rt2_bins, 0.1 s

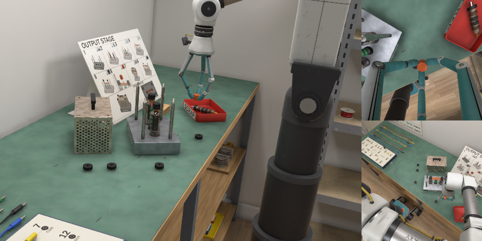R 356 -413 131, 0 0 -100, -85 -52 0, 18, tips 0 -15 198, 14 8 198, -13 7 199. Base. Camera 8 906 560, 27 -89 -36, -94 -32 9

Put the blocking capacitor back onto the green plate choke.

0 133 136 141 128 128 128 251 128 128 128 128 128 128 128 128 128 128 128 128
